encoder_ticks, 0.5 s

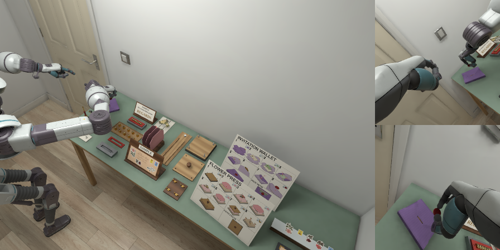R joints 117 30 -98 100 45 -67 79, 822 16 99, 8 2 -100, 99 6 8, 10, tips 24 35 133, 26 76 135, 8 55 83. L joints 109 75 -68 144 48 -74 62, 601 235 294, 33 1 -94, -93 15 -32, 0, tips 45 -96 117, 40 -136 150, 8 -50 80. Torso joints 406. Base. Camera 95 -1451 1466, 51 45 -73, 69 -72 4
3379,2384,931,3182,2559,1281,2946,10,24,35,133,26,76,135,8,55,83,3289,2900,1278,3687,2590,1204,2758,0,45,-96,117,40,-136,150,8,-50,80,406,0,0,2048

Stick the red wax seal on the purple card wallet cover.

3347,2330,919,3085,2596,1307,2904,6,24,37,132,27,72,133,8,55,83,3287,2902,1278,3687,2589,1206,2759,0,45,-96,117,40,-135,150,8,-49,81,406,0,0,2048
